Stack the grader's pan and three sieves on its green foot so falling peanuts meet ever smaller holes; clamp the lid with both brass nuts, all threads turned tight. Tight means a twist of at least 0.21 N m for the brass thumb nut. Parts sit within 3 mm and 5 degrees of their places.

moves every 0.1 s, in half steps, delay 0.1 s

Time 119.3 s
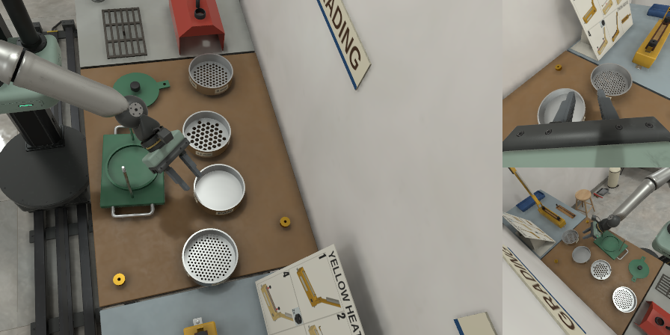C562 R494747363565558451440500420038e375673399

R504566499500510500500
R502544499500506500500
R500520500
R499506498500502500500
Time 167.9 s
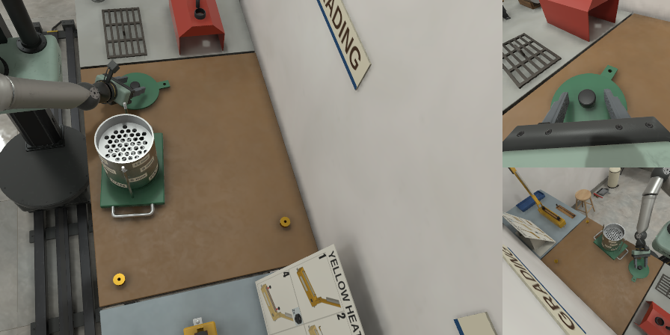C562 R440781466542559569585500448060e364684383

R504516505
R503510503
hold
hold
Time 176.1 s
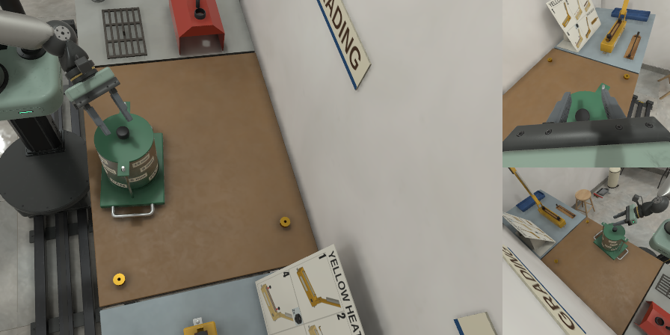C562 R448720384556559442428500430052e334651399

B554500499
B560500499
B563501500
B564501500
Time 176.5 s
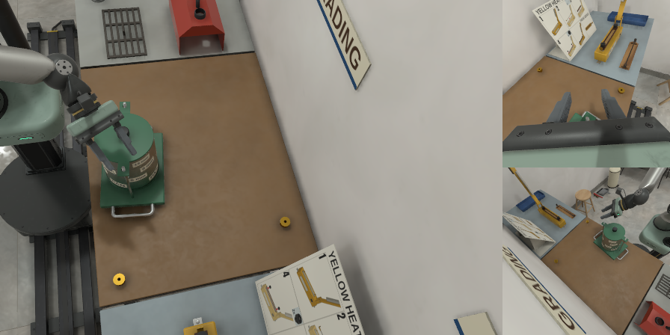C562 R454720359556559442428500430052e339651376

B563500499
B560500499
B556500500
B549500500
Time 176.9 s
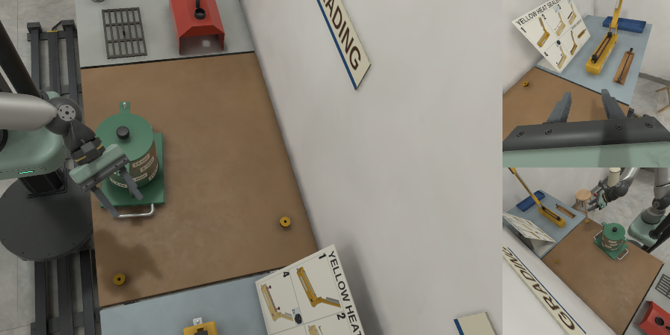C562 R461721332556559442428500431052e346651349

B540500500
B530501500
B520501500
B509499500
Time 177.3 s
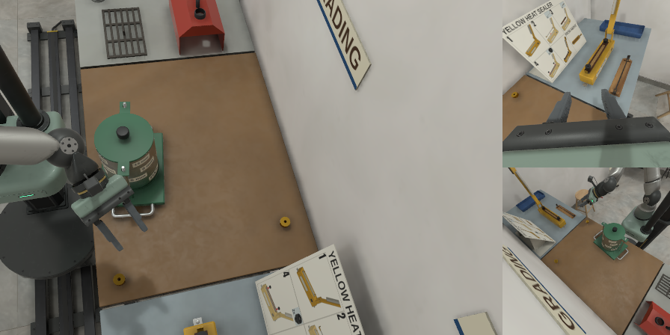C562 R465721316556559442428500430052e350651331

hold
hold
hold
hold
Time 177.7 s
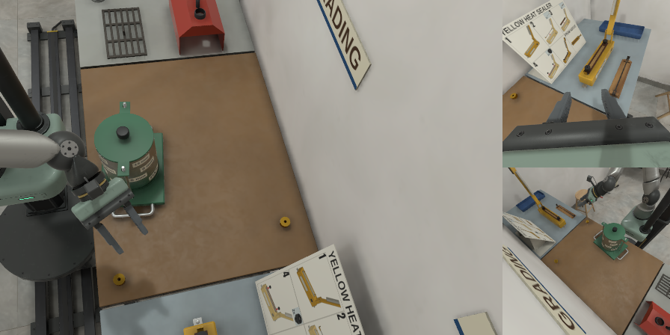C562 R465721315556559442428500430052e351651329

hold
R520512508500496500503
R540524518500492500500
R562536527500488500500
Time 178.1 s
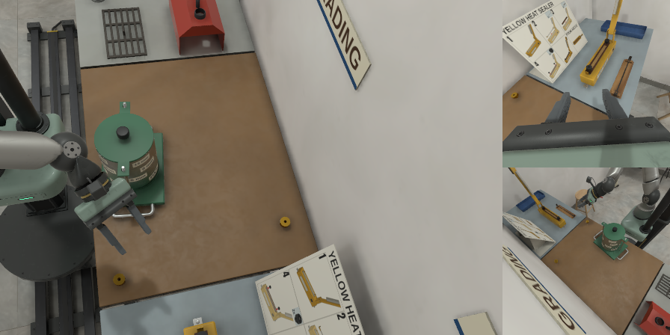C562 R468722316557559443430500429055e352651328

R575544533500484500500e575538467
R583550536500482500500e581548465
R585552538500482500500e583552471
R585550538500480500500e581554476
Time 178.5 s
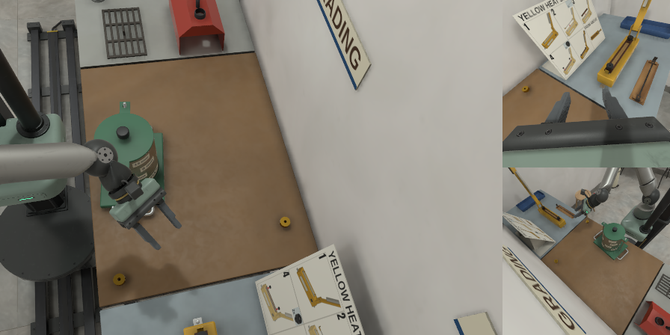C562 R485732323563559450438500421055e368659322

R585550538499480498500e576556481
R584550538499482498500e576558488
R586552540500482500500e574560493
R585550538502480499500e570560499
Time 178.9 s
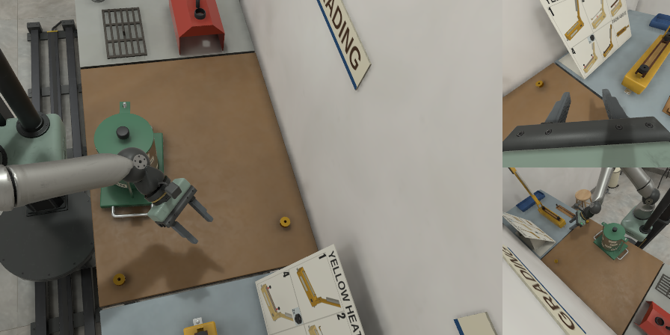C562 R504744331570559459450499413055e386672318

R585550538502480499500e566562502
R584550538499480498500e567564508
R584550538499482498500e564564513
R585550536500482500500
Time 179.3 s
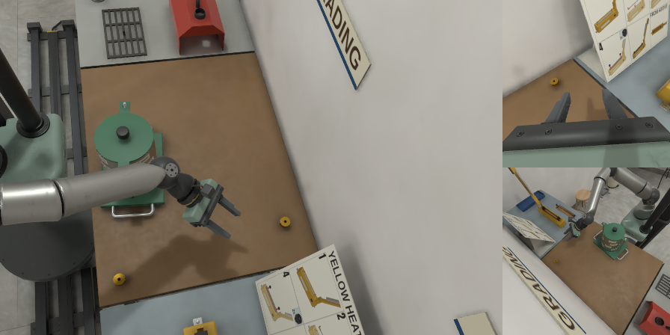C562 R523755340575559470463500407055e402685319

R585550538500480500500
R585550538499480498500
R583548536501482497500
R578546534502484499500
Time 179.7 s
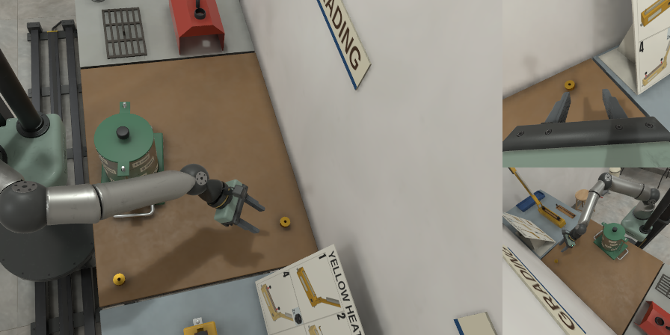C562 R542767348578559481477499403055e416699325

R573542532499484498500
R557532524499488498500
R540522516502492499500
R519510506
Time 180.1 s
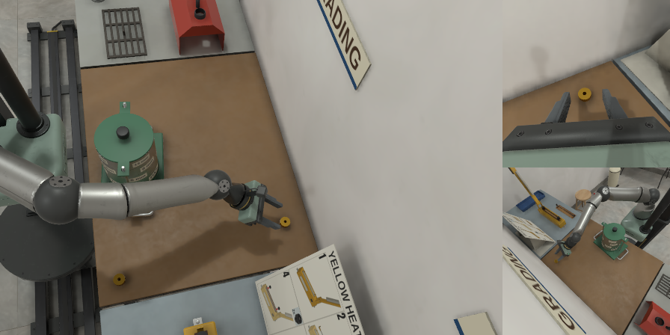C562 R556775354580559490487500401055e426712334

R506502500499498498500
hold
hold
R506512500
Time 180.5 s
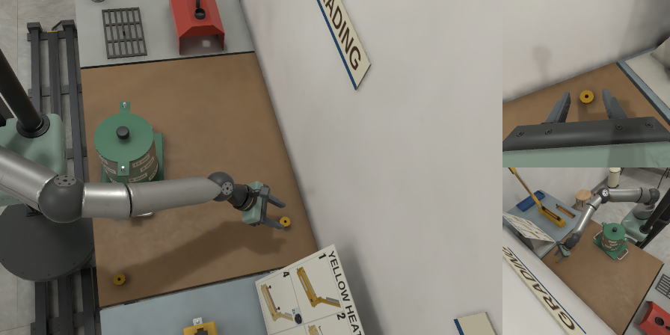C562 R558776354580559491489500401055e428714335

R515526499
R520538497
R520538497
R516532498
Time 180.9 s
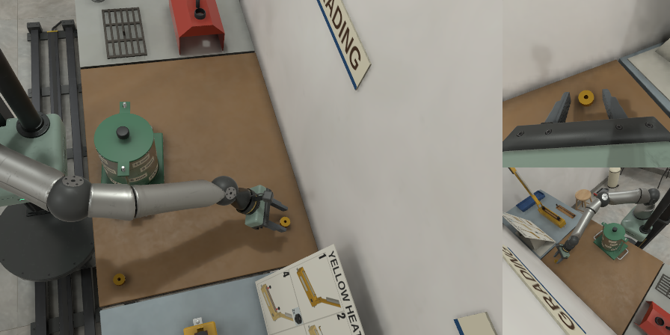C562 R561782354580559491489500401055e430719338

R512524498
R508516499
R506510500
R504504499
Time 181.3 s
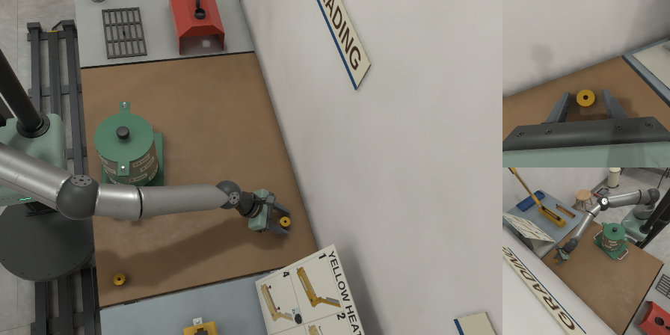C562 R563787354580559491489500401055e432724341

hold
hold
R500500500500500500460
R500500500500500500460
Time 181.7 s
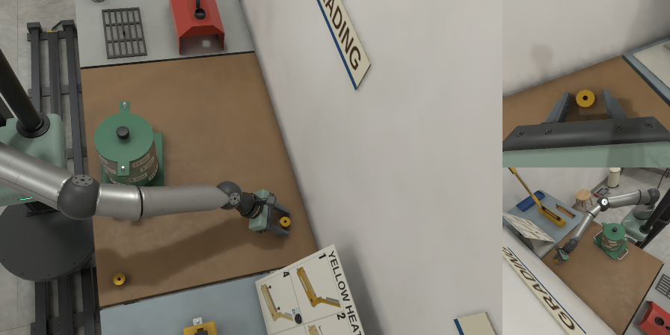C562 R564788354580559491489500401054e432725341

R500500500500500500460
hold
R500494500
R500474500
R500454500
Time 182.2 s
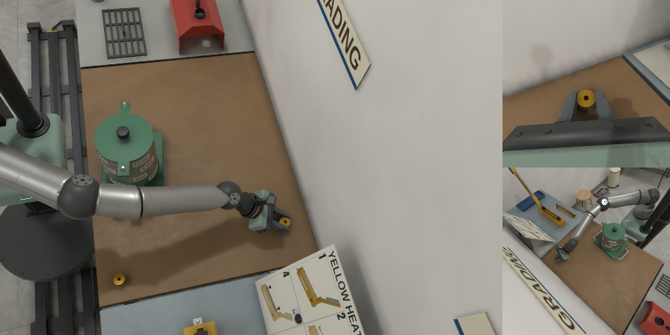C562 R564787354580559491489500401028e432725341

R498448501
R498456501
R500474500
hold
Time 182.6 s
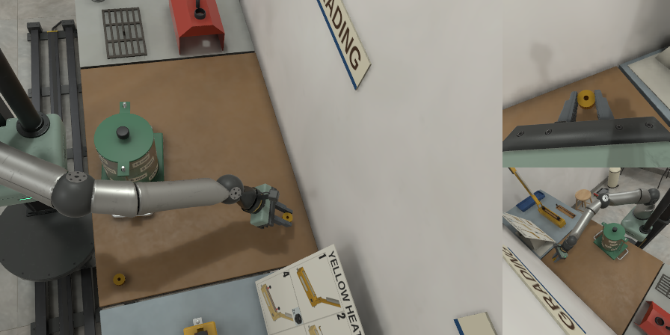C562 R563777354580559491489500401028e431718340

hold
hold
R486480503500496500500
R472458504500492500500
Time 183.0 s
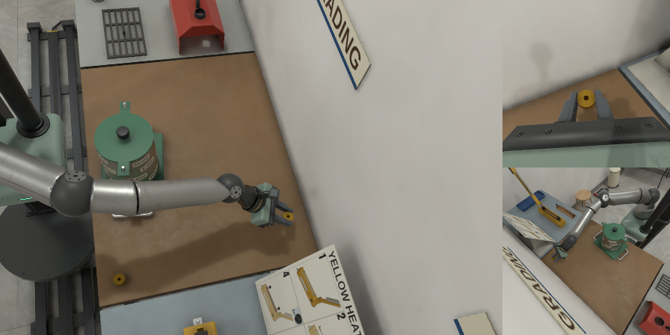C562 R563776354580559491489500401028e431718340

R457434505500488500500e464446453
R448422508501484502500
R443412507501482502500
R442410510500482500500
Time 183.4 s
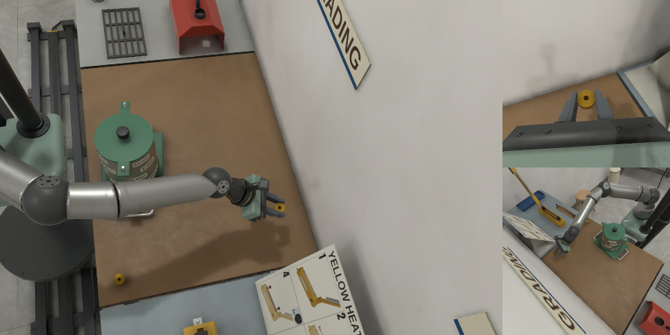C562 R553760355581559499499500400028e423706331

R440412511500482500500
R439412509501482502500
R436416510501480502500
R430422512502480499500
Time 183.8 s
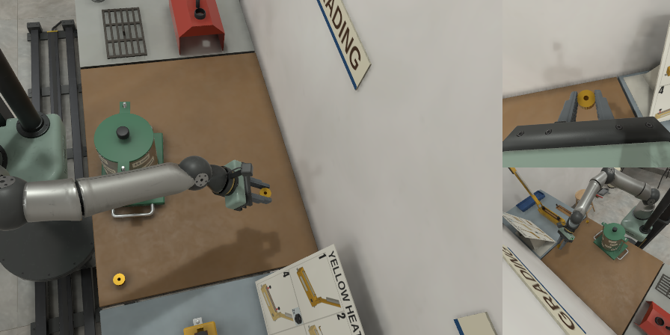C562 R540741357580559510512499401028e411691323

R419432512502480499500e430472453
R408446511501480502500e425480450
R400464512500480500500
R397480513500480500500
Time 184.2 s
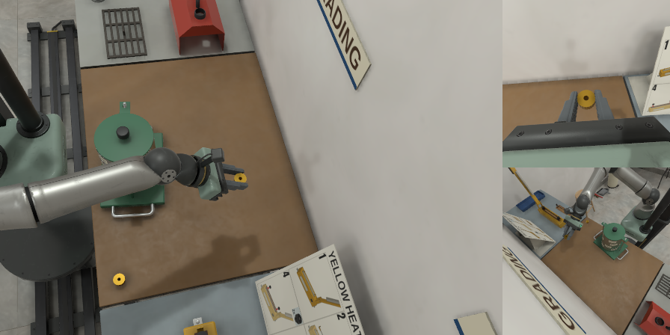C562 R521727360578559521526500404028e395684314

R394492512501480502500
R392498513501480502500
R392500513502482499500
R392500513502482499500
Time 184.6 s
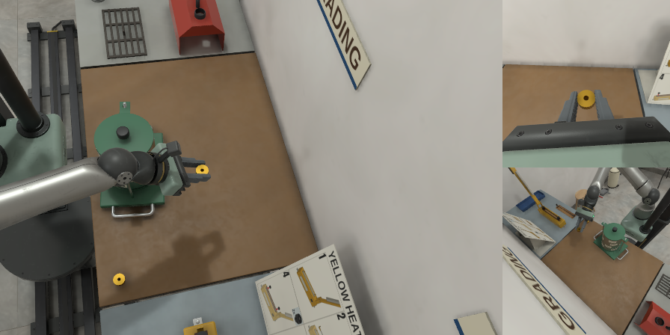C562 R498726363574559532540499408028e376681305

R392500513501480502500
R392500513501480502500
R392500513500482500500
R392502513500482500500e420554465
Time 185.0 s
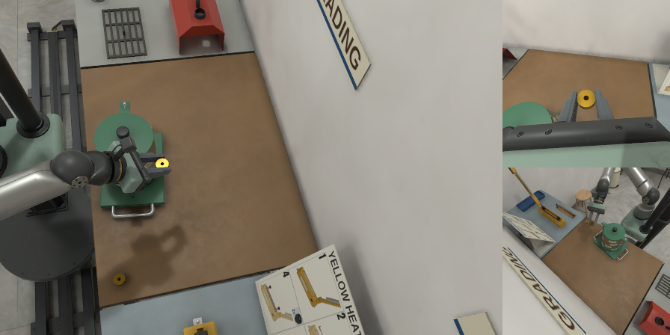C562 R474726366569559542552499414028e357686297

R398510511503482501500
R412520508503484501500
R443530507500490500500
R476534504
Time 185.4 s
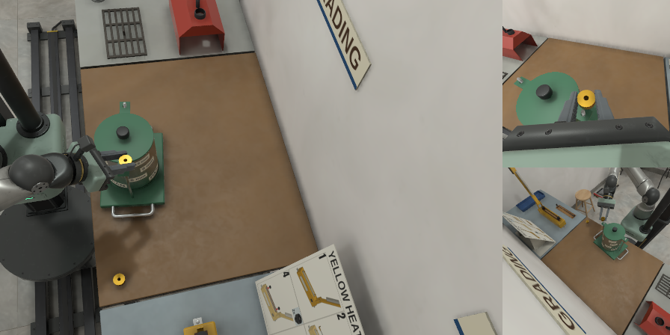C562 R453729368564559549561500421028e341697291

R494522502
R498506501
R500500500
hold
R500500500
R500502500
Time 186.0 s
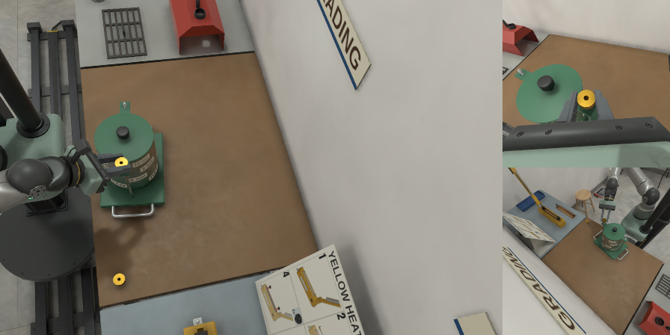C562 R451733369564559550562500421028e338699290

R500506500
R500508500
R500508500
R500510500
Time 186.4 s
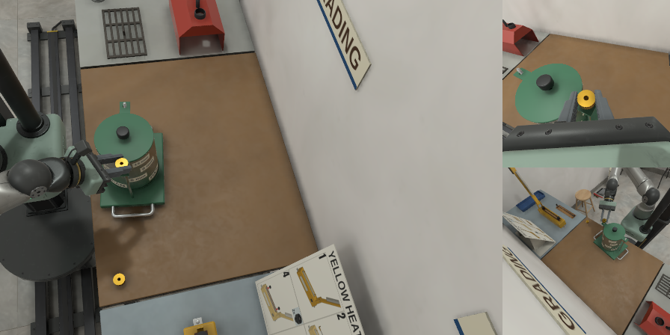C562 R452734369564559550562500421028e338700290

R500510500
R500510500
R500508500
R500506500
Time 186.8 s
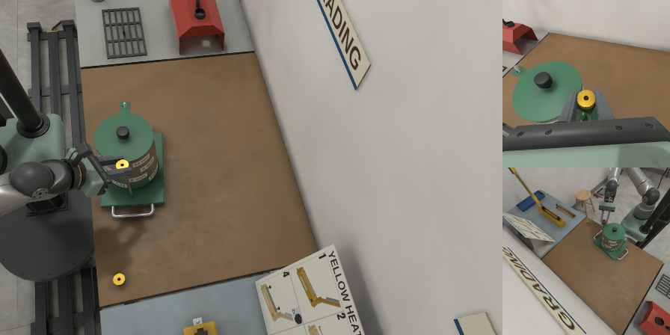C562 R452736369564559550562500421028e338700290

R500502500
hold
hold
R500500500500498500516
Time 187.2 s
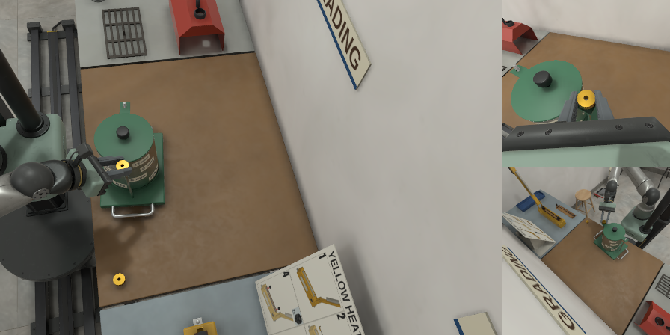C562 R452737369564559550562500421028e338700290

hold
hold
hold
R500500500499500503500
R500500500498498505500
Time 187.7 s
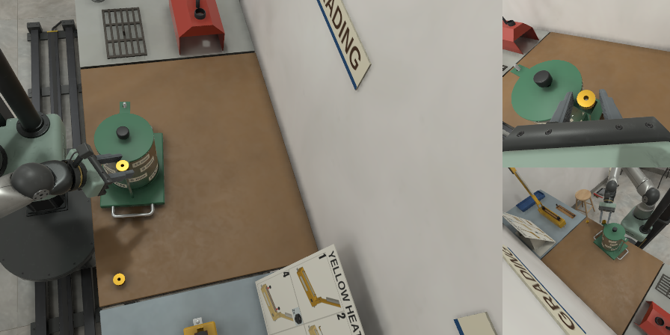C562 R452737369563559550563500422044e339701290

R500500500493494509500
R499500498488488513500
R498500501481478517500
R497502499478470521500
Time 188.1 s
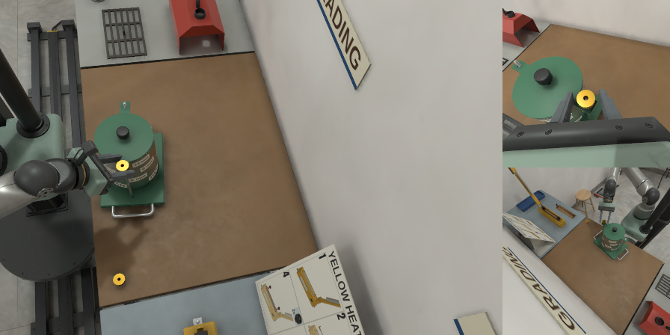C562 R451737369556566550566500425044e343700290

R498502501472460523500
R496500499468450522500
R496502499465442521500
R496502499461434516500
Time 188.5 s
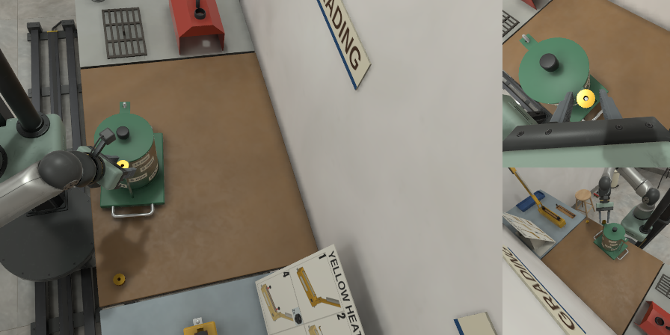C562 R451737369529583547586499449044e358698291

R497502499459426510500
R497502497459418504500
R499504496461412497500e574490535
R501504496465408491500
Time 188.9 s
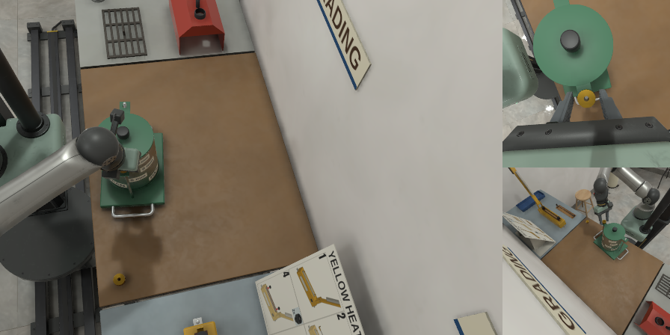C562 R450738368500596528600499503044e378694299

R501504496471404489500
R499502498478402486500e531514510
R502502499487404488500e516514503
R501502497493406492500e503502501
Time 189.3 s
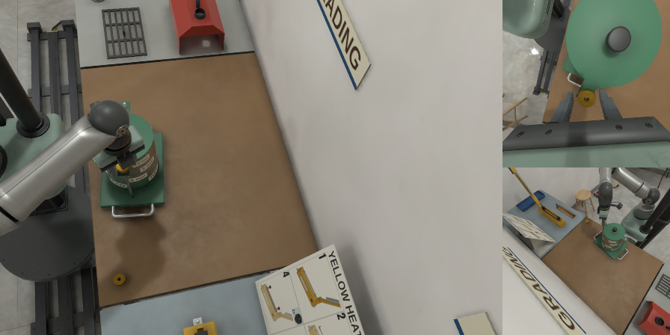C562 R450738368497600504572500569044e388695303

R500500500499408496500e500502500
R500500500500414500500e498496501
R500502500500424500500
R501502502500436500500
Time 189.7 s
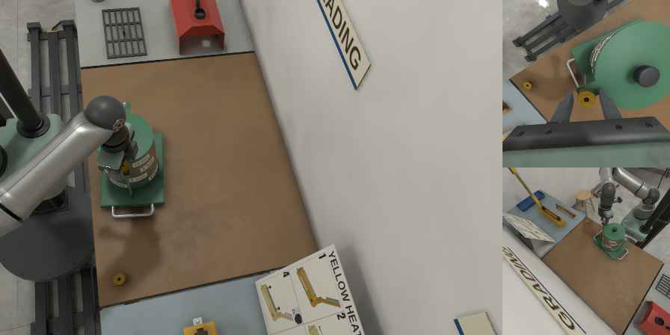C562 R450738367500600500510500599044e388695303

R500502500500450500500
R498500501500466500500
R498500501500482500500
hold
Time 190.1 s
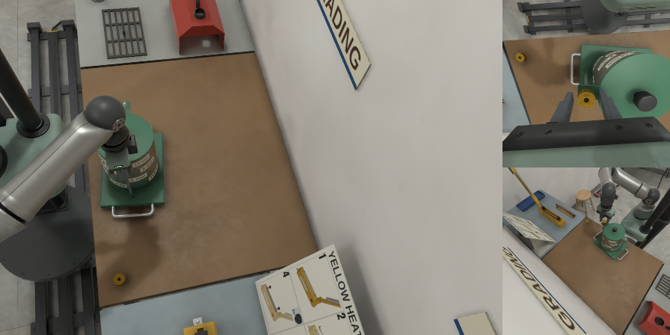C562 R450739368500600500471500596044e390699302

hold
R502500499500534500460
R502500499500572500460e487470505
R500500500500596500465
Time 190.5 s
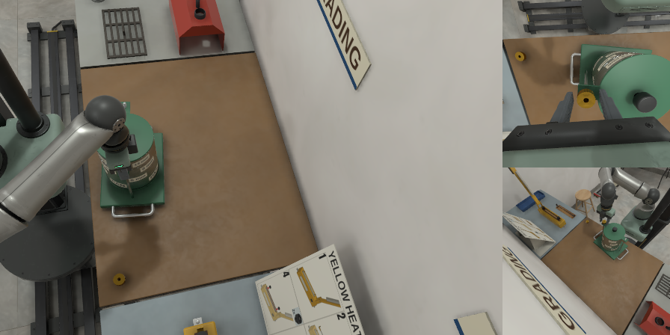C562 R450739368500600500479500598035e389697302

R499500498500610500500
R499500498500616500500e474448516
R500500500500616500500
R500500500500616500500
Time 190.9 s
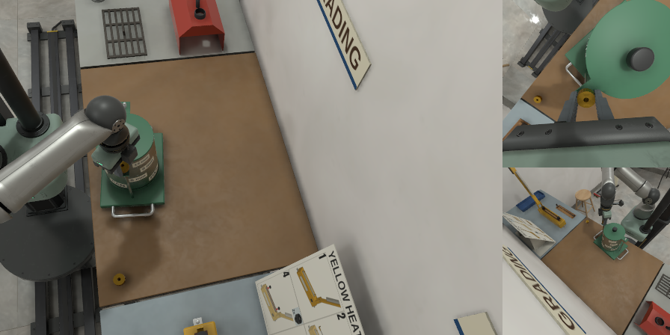C562 R450739368500600500556500583028e385687305

R500500500500616500500e473442526
R500500500500616500500
R500500500500616500500
R500500500500616500500
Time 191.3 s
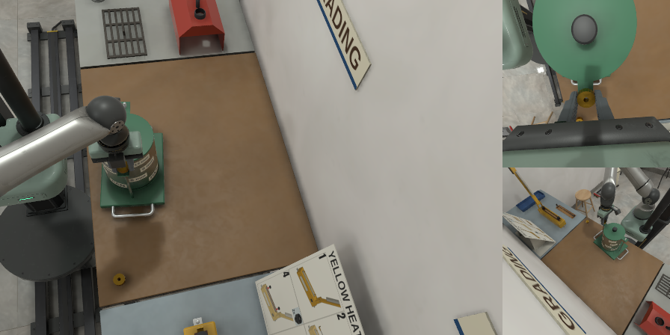C562 R450739368500600500600500508028e379674312

R500500500500616500500e477446544
R500500500500616500500
R500500500500616500500
R500500500500616500500
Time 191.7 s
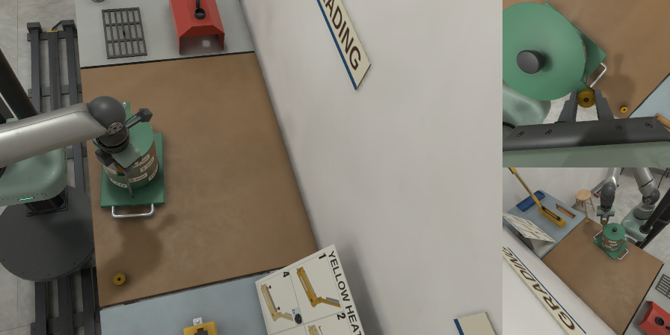C562 R450739368500600500569500427028e374661322

R500500500500616500500
R500500500500616500500
R500500500500616500500
R500500500500616500500e496480537
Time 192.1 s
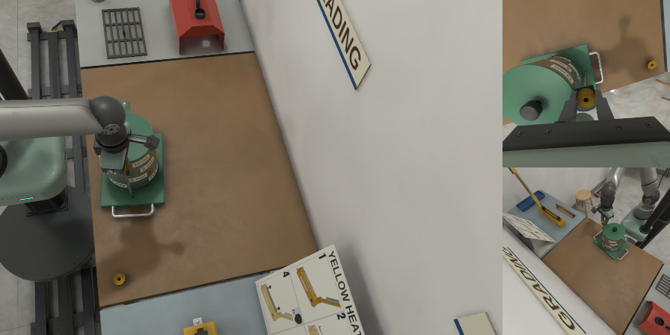C562 R450739368500600500486500401028e370650336

R500500500500616500500e500496511
R499500498500616500500e501500502
R499500498500614500500e502502495
R499500498500600500500e505508483
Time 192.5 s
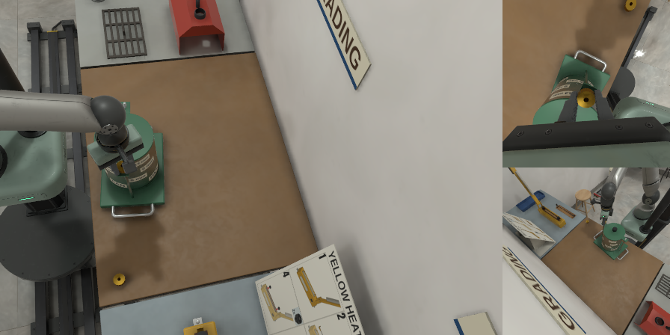C562 R450739368500600500414500449028e369647342

R499500498500576500513e504510482
R499500498500514500500
R499500498500448500500
R500500500501408502500
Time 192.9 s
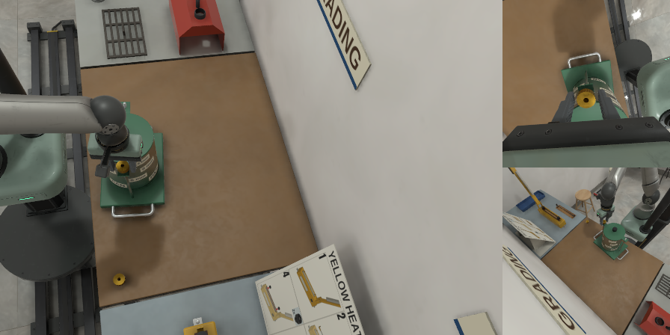C562 R450739368500600500400500496041e370649338

R500500500500390500500e518548432
R500500500500384500500
R500500500500384500500
R501502502500384500500
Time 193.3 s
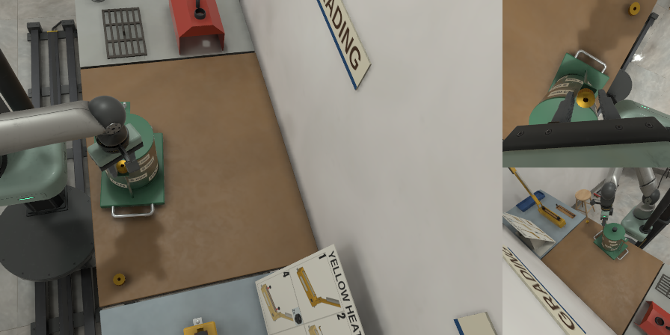C562 R450739367500600500433500426041e373659324

R500502500500384500500e524562447
R500500500500384500500
R500500500500386500500
R500500500500386500500e528562465
